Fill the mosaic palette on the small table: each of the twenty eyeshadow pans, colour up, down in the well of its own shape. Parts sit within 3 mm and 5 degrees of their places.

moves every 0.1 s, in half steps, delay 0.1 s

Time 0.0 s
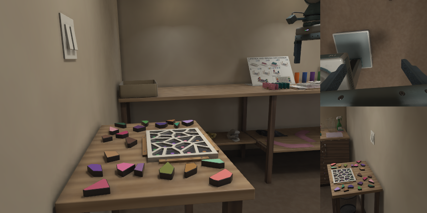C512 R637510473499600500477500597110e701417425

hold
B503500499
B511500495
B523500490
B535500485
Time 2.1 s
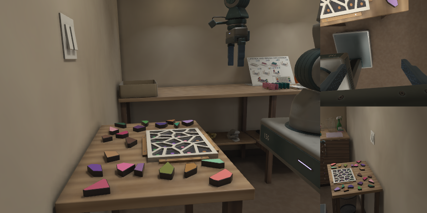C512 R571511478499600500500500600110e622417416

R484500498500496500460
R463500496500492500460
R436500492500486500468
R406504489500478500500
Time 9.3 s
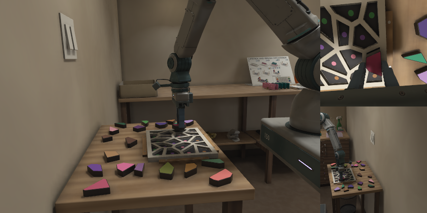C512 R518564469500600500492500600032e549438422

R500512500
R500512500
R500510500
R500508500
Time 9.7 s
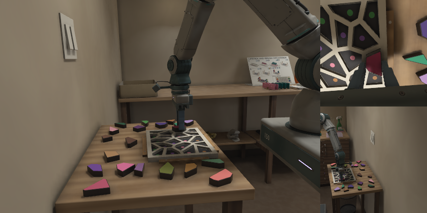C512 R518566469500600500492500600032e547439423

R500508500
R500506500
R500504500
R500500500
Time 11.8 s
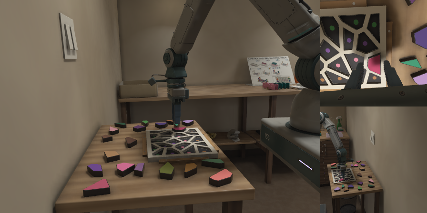C512 R511559469499600500487500599040e549437421

R377500484499472504500
R371502484498472506500e447550499
R370502486500472506500
R371502484500470506500
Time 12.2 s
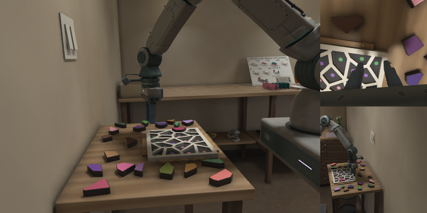C512 R486558466497600499468500595040e539446420

R377502486499472504500
R389504487499474504500
R412506489499480504500
R441504492499486504500
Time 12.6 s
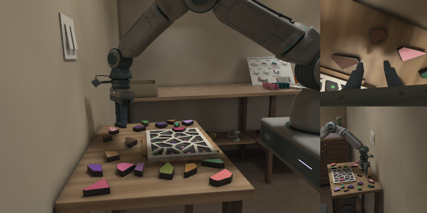C512 R460558463495600497449500586040e529460423

R467502498499492504500
hold
hold
hold
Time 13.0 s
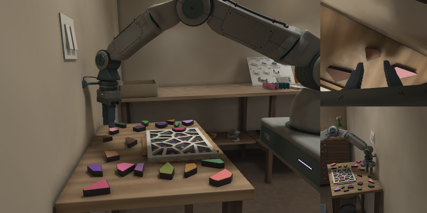C512 R451559462494600496443499582040e525466425

R500500500
hold
R498502499
hold
hold
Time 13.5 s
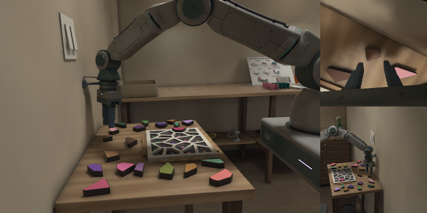C512 R451559462493600496443499582040e525466425

hold
R501508498500500500507
R498518499
R498526499
R498530499
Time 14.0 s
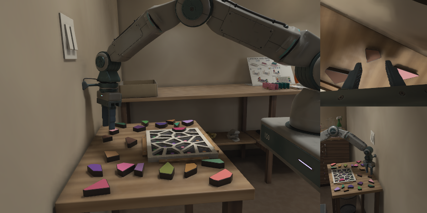C512 R451562462493600496443499582047e524468425

R498530499
R498526499
R498520499
R498514499
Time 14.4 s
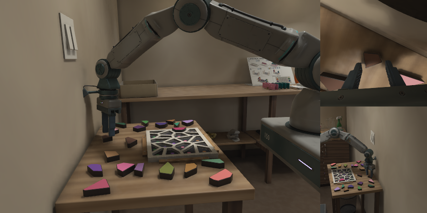C512 R450567462494600496443499582047e523470426

hold
hold
hold
hold
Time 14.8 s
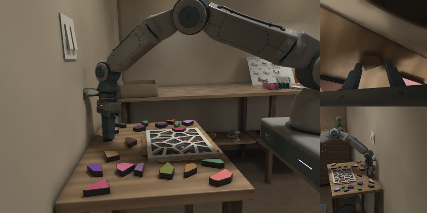C512 R450569462493600496443499582047e523471426

R500500500500500500483
hold
hold
hold
R503498499
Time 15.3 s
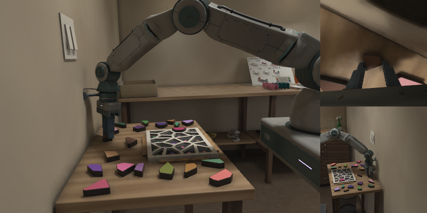C512 R450569462493600496443499582036e523471426

R502490501
R500480500e502494490
R502466501500502500500
R511458500500504500500
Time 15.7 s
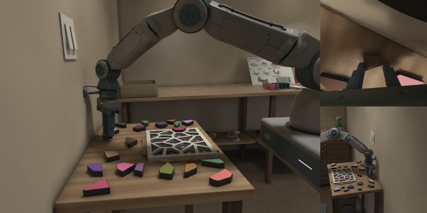C512 R450566462493600496443499582036e523470425

R535458505500510500500
R560468506500518500500
R591480510501528498500
R615492513501534498500
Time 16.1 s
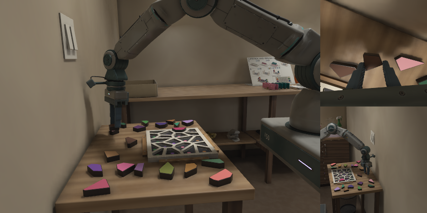C512 R460559462493600497452499588036e528461423

R630498514500538500500
R636498514498540499500e558434488
R636498514499540497500
R636500514501540498500
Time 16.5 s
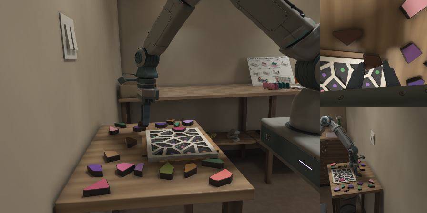C512 R488558465492600499479500598036e540445420

R635500516501540498500
R633498516498540499500
R622502513498538499500
R605508511501532498500
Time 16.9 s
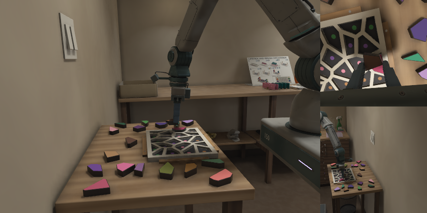C512 R517558468492600501509500600036e553434421

R574518508501522498500
R545524507501514498500e499502513
R520522504e489508511
R506516500e490508509
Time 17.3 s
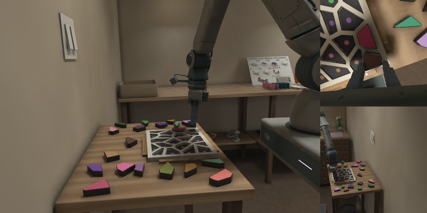C512 R531562469493600502523500597036e558431424

Re494504504
R500502500
hold
hold
R499500502
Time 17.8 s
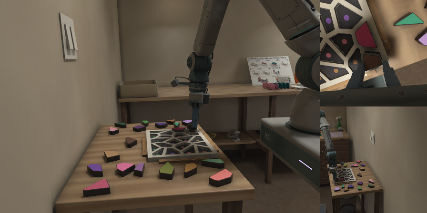C512 R531564469493600502523499597036e557432425

R499504502
R500508500
R500508500
R500506500
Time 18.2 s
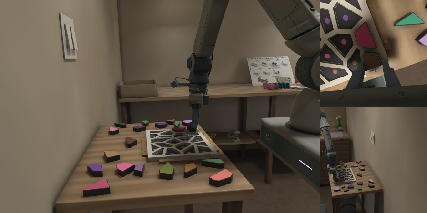C512 R531565469493600502523499597036e557432425

R500506500
R500508500
R500508500
R500506500
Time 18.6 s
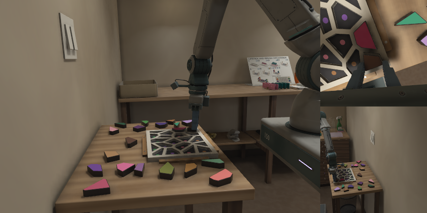C512 R531566469493600502523499597036e556433426

R500506500
R500508500
R500506500
R500500500
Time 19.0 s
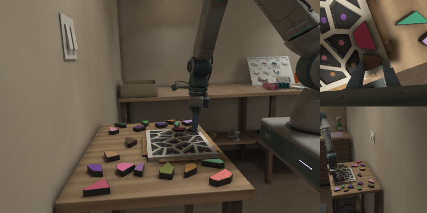C512 R531567469493600502523499597036e555434427

hold
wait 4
R500500500500500500510
R500500500500500500508
hold
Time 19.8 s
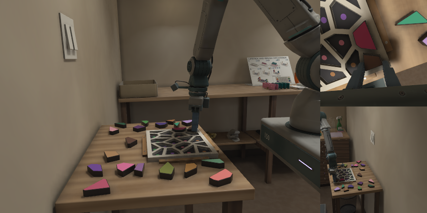C512 R531567469493600502523499597040e555434427

hold
hold
R500492500
R498482499
R493470502500496500500
